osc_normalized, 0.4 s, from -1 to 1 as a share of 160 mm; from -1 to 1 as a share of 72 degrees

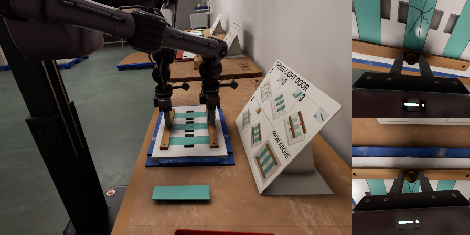R 526 33 47, 0 0 -100, 8 -100 0, 37. L 346 37 46, 0 1 -100, 9 -100 -1, 37. Base. Camera 465 -772 489, -9 88 -46, 99 5 -9

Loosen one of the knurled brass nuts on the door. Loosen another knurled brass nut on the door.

[-0.001, -0.002, 0.002, 0.001, 0.001, -0.689, 0.33, 0.002, -0.005, 0.000, 0.001, 0.006, -0.692, 0.33, 0.000, 0.000, 0.000]
